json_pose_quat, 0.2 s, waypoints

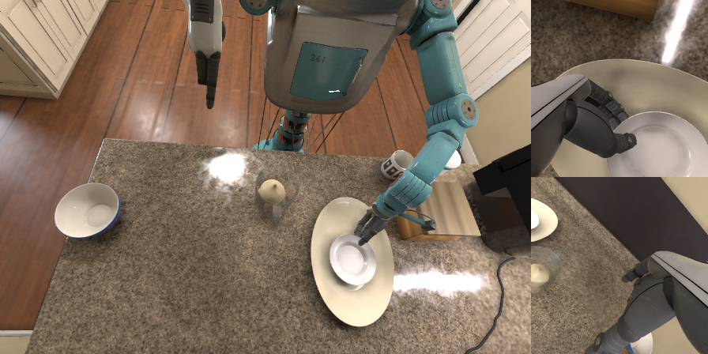R 395 -318 372, 0 0 -100, 100 0 0, 72, tips 15 -12 123, 15 105 124, 6 43 77. L 616 114 35, 64 -37 -67, 58 -33 74, 16, tips 15 -31 124, 21 -62 125, 4 -62 125. Camera 763 -258 708, -44 11 -89, 0 99 13
{"right": {"position": [0.395, -0.318, 0.372], "rotation": [0.000, 0.707, 0.707, 0.000], "gripper": 0.072, "thumb": [0.015, -0.012, 0.123], "index": [0.015, 0.105, 0.124], "middle": [0.006, 0.043, 0.077]}, "left": {"position": [0.616, 0.114, 0.035], "rotation": [0.352, 0.791, 0.457, 0.204], "gripper": 0.016, "thumb": [0.015, -0.031, 0.124], "index": [0.021, -0.062, 0.125], "middle": [0.004, -0.062, 0.125]}}

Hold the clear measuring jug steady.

{"right": {"position": [0.394, -0.319, 0.367], "rotation": [0.000, 0.698, 0.716, 0.000], "gripper": 0.053, "thumb": [0.015, -0.001, 0.124], "index": [0.015, 0.089, 0.126], "middle": [0.006, 0.043, 0.075]}, "left": {"position": [0.605, 0.120, 0.044], "rotation": [0.357, 0.789, 0.456, 0.208], "gripper": 0.047, "thumb": [0.015, -0.013, 0.124], "index": [0.021, -0.081, 0.125], "middle": [0.004, -0.081, 0.125]}}
